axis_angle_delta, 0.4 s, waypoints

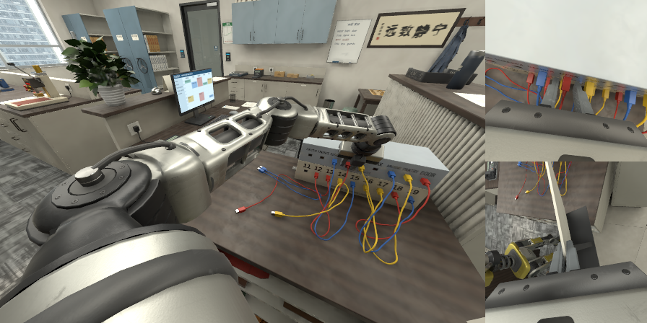R 453 -324 328, 4 58 -82, 77 -54 -35, 4. L 691 245 150, 46 26 -85, 50 -87 0, 28. Base. Head 55 35. Camera 91 72 502, 47 67 -57, 82 -57 0

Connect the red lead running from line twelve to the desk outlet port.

right position: -0.1 0.0 0.2; rotation: 0.67 0.74 0.01 0.4; gripper: 0.0
left position: -0.6 -0.4 1.5; rotation: 0.11 -0.99 -0.09 0.4
base: 0.0 0.0 0.0
